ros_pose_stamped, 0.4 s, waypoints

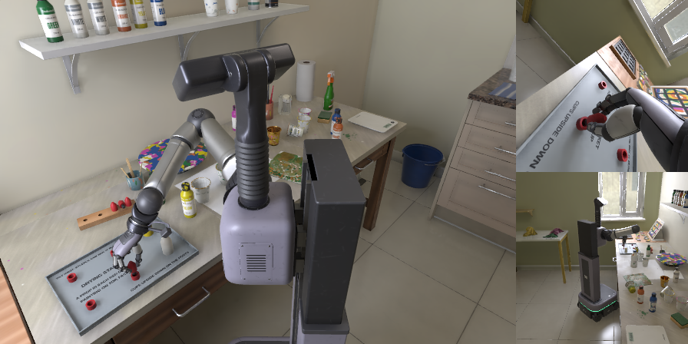R 406 -66 55, 0 0 -100, 76 65 0, 14, tips 13 24 105, 20 50 105, 5 53 106, -8 36 47. Base. Camera 20 554 784, 3 -83 -55, -100 -2 -2
pose: {position: {x: 0.4061, y: -0.0655, z: 0.0552}, orientation: {x: 0.415, y: 0.910, z: -0.001, w: 0.002}}
gripper: {position: 0.0144}
thumb: {thumb_x: 0.0130, thumb_y: 0.0245, thumb_z: 0.1047}
index: {index_x: 0.0203, index_y: 0.0500, index_z: 0.1050}
middle: {middle_x: 0.0048, middle_y: 0.0529, middle_z: 0.1057}
ring: {ring_x: -0.0084, ring_y: 0.0360, ring_z: 0.0465}
base: {forward: 0.0000, left: 0.0000, turn_left: 0.000}

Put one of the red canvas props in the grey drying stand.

pose: {position: {x: 0.4051, y: -0.0657, z: 0.0427}, orientation: {x: 0.416, y: 0.910, z: -0.001, w: 0.002}}
gripper: {position: 0.0003}
thumb: {thumb_x: 0.0134, thumb_y: 0.0360, thumb_z: 0.1016}
index: {index_x: 0.0190, index_y: 0.0441, index_z: 0.1033}
middle: {middle_x: 0.0047, middle_y: 0.0460, middle_z: 0.1028}
ring: {ring_x: -0.0084, ring_y: 0.0358, ring_z: 0.0467}
base: {forward: -0.0001, left: 0.0001, turn_left: 0.000}
